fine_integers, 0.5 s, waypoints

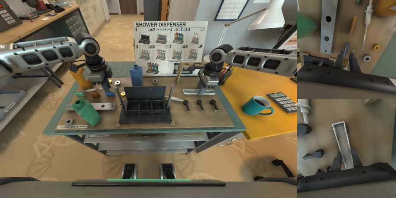R 491 -282 28, 0 0 -100, 100 -3 0, 29. L 465 207 74, 0 0 -100, 100 3 0, 18. Base. Head 0 52. Camera 115 0 434, 62 0 -79, 0 -100 0
49073,-28159,2805,-22589,-21817,-58,2904,46508,20692,7353,21857,22565,46,1809,0,0,0,13,9079

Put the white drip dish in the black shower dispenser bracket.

48386,-26640,5441,-22606,-21822,-89,1726,46505,20693,7357,21856,22564,45,1809,0,-1,-3,39,9070
